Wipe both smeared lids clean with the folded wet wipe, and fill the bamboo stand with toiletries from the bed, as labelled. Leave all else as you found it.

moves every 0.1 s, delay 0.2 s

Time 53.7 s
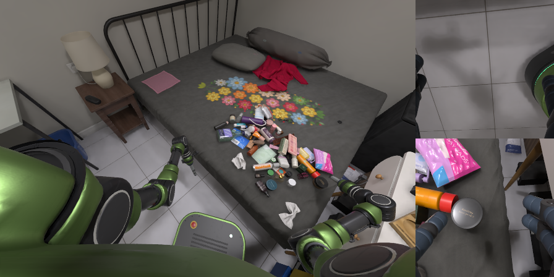C555 R678699313544579542572497431083t500449645i512550647m488550647e588649245 L467737358501600505553503415126t500575645i512426647m488426647e450651290

hold
hold
R498500500
hold
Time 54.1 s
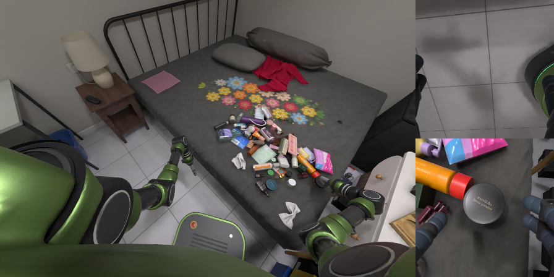C555 R675709317534583543579500439083t500449645i512550647m488550647e592646248 L467737358501600505553503415126t500575645i512426647m488426647e450651290

hold
hold
R500499499
hold
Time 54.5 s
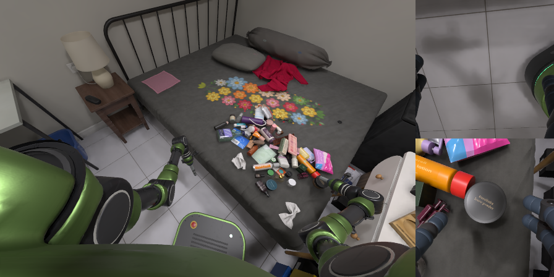C555 R675709318534584543579500439083t500449645i512550647m488550647e592646248 L467737358501600505553503415126t500575645i512426647m488426647e450651290

hold
R500499500
hold
hold
hold
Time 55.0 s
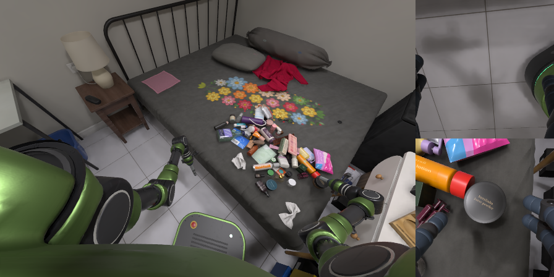C555 R675709318534584543579500439083t500449645i512550647m488550647e593646248 L467737358501600505553503415126t500575645i512426647m488426647e450651290

R503514505
R507528509
R509535512500500501500
R508534510
R505528508
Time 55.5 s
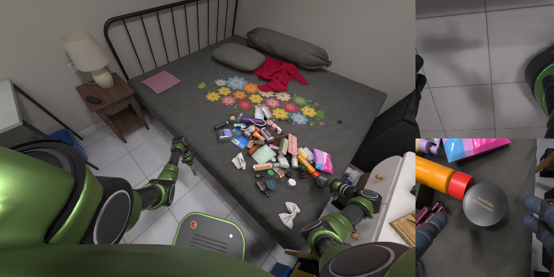C555 R677714319534584543579500439083t500449645i512550647m488550647e597643251 L467737358501600505553503415126t500575645i512426647m488426647e450651290

R503523505
R502517504
R501513503
R501508502
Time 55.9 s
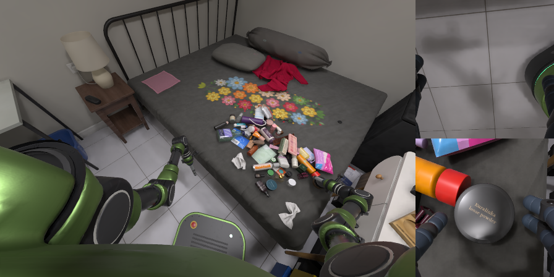C555 R679724322533584543579501439083t500449645i512550647m488550647e605638255 L467737358501600505553503415126t500575645i512426647m488426647e450651290

hold
hold
hold
R499498499
